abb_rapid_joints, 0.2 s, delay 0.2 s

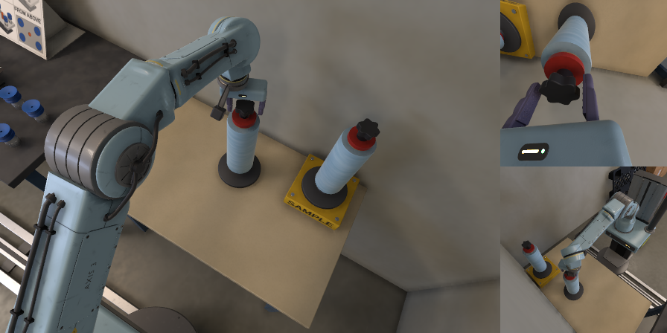R joints -12 49 -13 59 -15 87 -50, 706 64 1074, 1 -1 -100, -41 91 -1, 65. Torso joints 570. Camera 304 -171 1648, 43 18 -88, 50 -86 7
MoveAbsJ [-11.7,48.6,-13.0,59.0,-15.5,86.8,-49.6], vmax, fine, tool0;
g_MoveTo 65.1;
Set_torso [570.3];

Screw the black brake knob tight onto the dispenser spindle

MoveAbsJ [-4.3,44.7,-0.2,65.7,-23.8,82.0,-94.7], vmax, fine, tool0;
